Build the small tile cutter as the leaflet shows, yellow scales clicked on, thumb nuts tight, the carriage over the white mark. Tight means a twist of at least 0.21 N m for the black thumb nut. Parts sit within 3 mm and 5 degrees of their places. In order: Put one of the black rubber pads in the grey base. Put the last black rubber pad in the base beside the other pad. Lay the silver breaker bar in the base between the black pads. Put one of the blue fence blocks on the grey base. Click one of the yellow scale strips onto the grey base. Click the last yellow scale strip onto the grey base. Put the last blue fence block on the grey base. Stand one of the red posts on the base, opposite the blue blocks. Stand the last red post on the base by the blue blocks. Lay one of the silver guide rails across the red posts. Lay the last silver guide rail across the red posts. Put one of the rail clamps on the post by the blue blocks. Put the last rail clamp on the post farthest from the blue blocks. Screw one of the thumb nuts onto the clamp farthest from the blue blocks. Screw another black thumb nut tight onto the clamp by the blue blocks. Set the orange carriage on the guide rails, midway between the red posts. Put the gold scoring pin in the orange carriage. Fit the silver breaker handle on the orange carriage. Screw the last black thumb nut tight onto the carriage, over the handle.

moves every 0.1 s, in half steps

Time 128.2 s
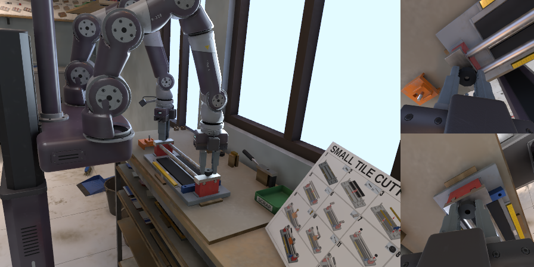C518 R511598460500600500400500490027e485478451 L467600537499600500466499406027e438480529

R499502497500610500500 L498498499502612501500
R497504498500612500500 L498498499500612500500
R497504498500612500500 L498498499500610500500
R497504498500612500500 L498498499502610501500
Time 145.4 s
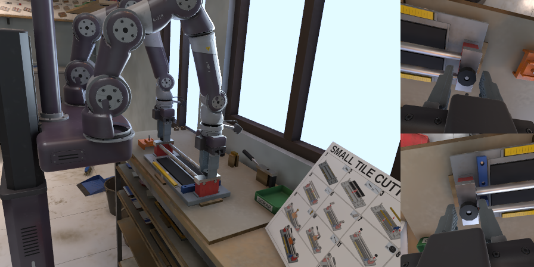C518 R511599460500600500447500585037e486478451 L467600537499600500449500586044e438480529

R499498502501454498500 L497478501500498500500
R497498501501414498500 L493458505500492500500
R497498498498392499500 L485456519500474500500
R498498499498388499500 L477468533500456500500
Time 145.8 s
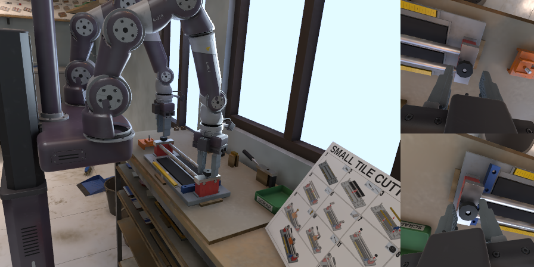C518 R511599460500600500412500547037e486478451 L466594538500600500442500581044e433476529

R499498502500390500500 L470484545500438500500
R499498502500390500500 L465494554499428502500
R498498499500390500500 L461502556499424502500
R497498498500388500500 L461506556502422501500
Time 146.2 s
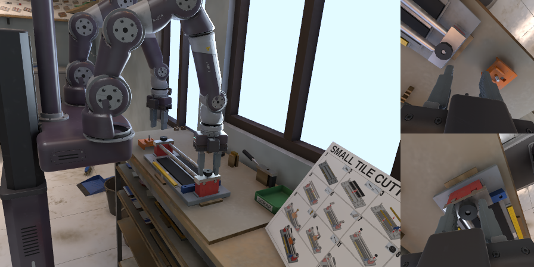C518 R511599460500600500405500469037e486478451 L459592549500600498411500545044e428474534

R497498498500390500500 L461510556502422501500
R498498499500390500500 L461512556502420501500
R499500502500390500500 L461514556502422501500
R497500501498388499500 L462516554502426501500
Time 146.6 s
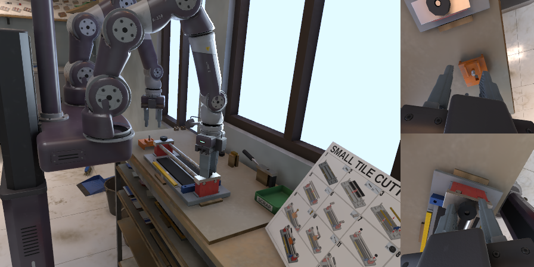C518 R511599460500600501457501410037e486478451 L452595560500600499401500490044e426475541

R497498498498388499500 L468516548502434501500
R497498498500390500500 L473512540502444501500
R498498499500390500500 L480508528502460501500
R498500499500390500500 L487506515502476501500
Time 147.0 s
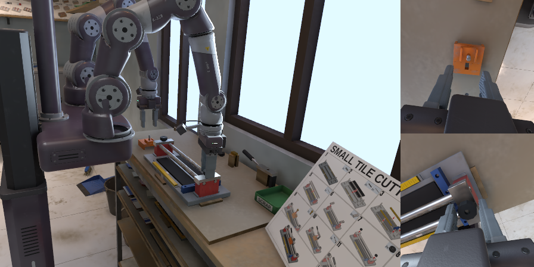C518 R511599460500600500535500406037e486478451 L446598568500600499412500452044e424477547

R498498499500388500500 L493502508
R498498499498388499500
R499498497498388499500
R498500499500390500500
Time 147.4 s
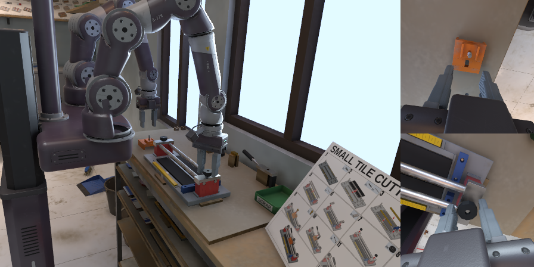C518 R511599460500600500592500461037e485478451 L445598569500600499415499448044e424478547

R498500499500390500500
R498498499500390500500
R498498499500388500500
R498498499501390498500
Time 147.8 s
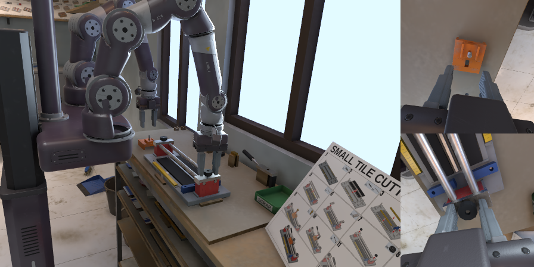C518 R511599460500600500592500540037e486478451 L445598569500600500414499448044e424478547

R498498499501390498500
R498498499498390499500
R498498499498388499500
R498498499500396500500
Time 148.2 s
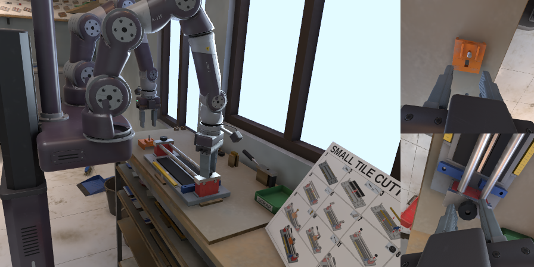C518 R511599460500600500535500594037e485478452 L445598569500600500414499448044e424478547

R498498499500434500500
hold
R498500499501496498500
hold
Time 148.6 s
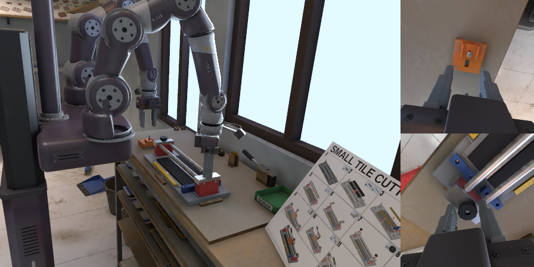C518 R511599460500600500506500600037e485478451 L445598569500600500414499448044e424478547

hold
R498498499500502500463 L498498499500500500540
L498498499500500500540
R498498499500500500500 L498498499500500500526
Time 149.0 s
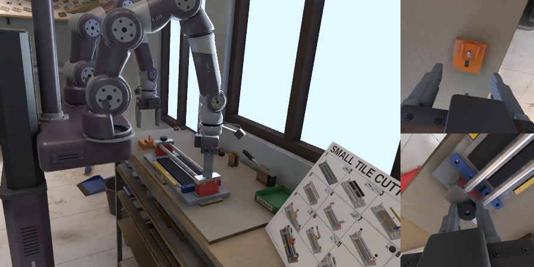C518 R511599460500600500506500600028e485478451 L445598569500600500414499448084e424478547

hold
R498498499500508500500 L497504498
R498498499500544500500 L497526498
R498498499502584501500 L498552499500498500500
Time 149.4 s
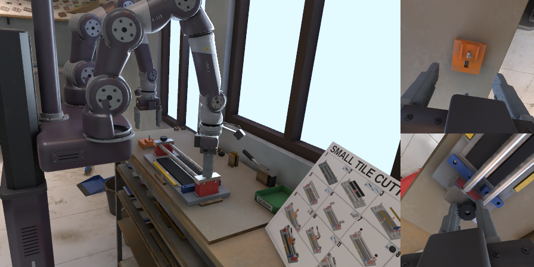C518 R511599460501600500519500598028e485478452 L445600569499600499414499448088e425479548

R498498499502606501500 L499570497
R498498499500612500500 L498574496
R498498499500612500500 L496564495
R498498499502612501500 L497550498
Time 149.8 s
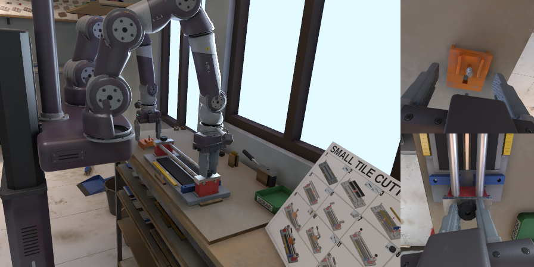C518 R511599460500600500583500556028e485478452 L445615569499600499415498447088e432490555

R498498496502612501500 L498530499
R498498496500612500500 L498514499
R498498496500610500500
R497498498500610500500
